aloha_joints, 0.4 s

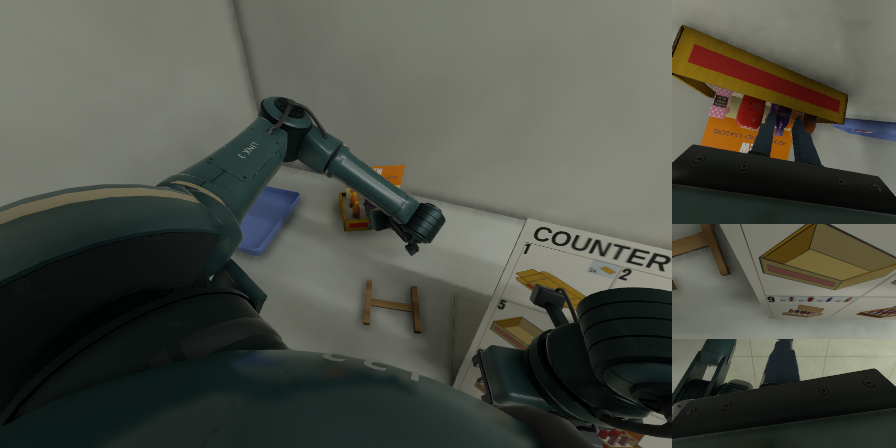R joints 98 28 -98 134 -88 82 -107, 269 -68 91, -1 0 -100, 54 -84 0, 0. L joints 94 33 -119 104 -136 106 -42, 512 293 68, 42 75 -51, -88 47 -3, 24. Torso joints 329. Base. Head 42 44. Camera 91 55 461, 54 48 -69, 67 -74 0
[1.636, 0.577, -2.078, 1.820, -2.367, 1.854, -0.726, 0.22, 1.705, 0.497, -1.711, 2.347, -1.533, 1.436, -1.869, 0.00, 0.329, 0.000, 0.000, 0.000, 0.731, 0.761]

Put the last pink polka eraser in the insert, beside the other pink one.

[1.837, 0.832, -2.106, 2.055, -2.274, 1.797, -0.862, 0.27, 1.703, 0.494, -1.712, 2.346, -1.536, 1.435, -1.867, 0.00, 0.330, 0.000, 0.000, 0.000, 0.729, 0.762]
